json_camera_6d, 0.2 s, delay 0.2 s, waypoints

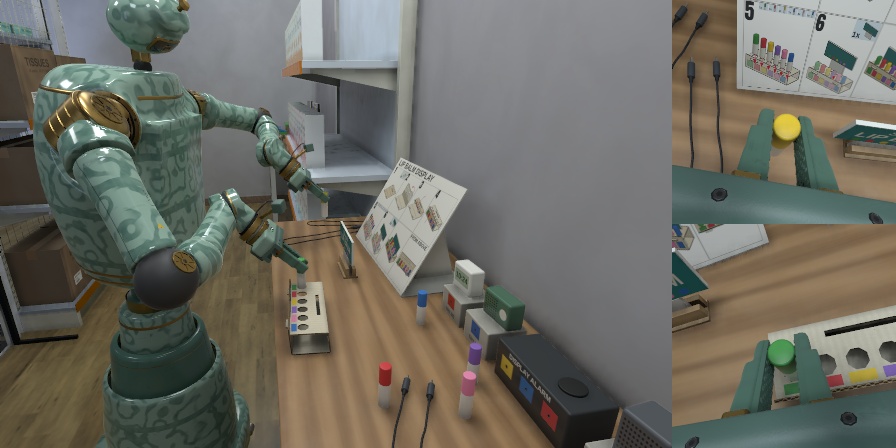R -79 94 935, 74 60 29, 9 34 -94, 19. L -35 -83 1249, 74 60 29, 9 34 -94, 19. Base. Camera 506, -1 -94 -33
{"right": {"position": [-0.079, 0.094, 0.935], "rotation": [0.664, -0.721, -0.198, 0.088, 0.338, -0.937], "gripper": 0.019}, "left": {"position": [-0.035, -0.083, 1.249], "rotation": [0.661, -0.725, -0.193, 0.094, 0.336, -0.937], "gripper": 0.019}, "base": [0.000, 0.000, 0.000]}

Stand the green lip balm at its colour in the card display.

{"right": {"position": [-0.079, 0.125, 0.945], "rotation": [0.664, -0.719, -0.207, 0.077, 0.342, -0.937], "gripper": 0.015}, "left": {"position": [-0.035, -0.083, 1.248], "rotation": [0.660, -0.725, -0.195, 0.092, 0.336, -0.937], "gripper": 0.015}, "base": [0.000, 0.000, 0.000]}
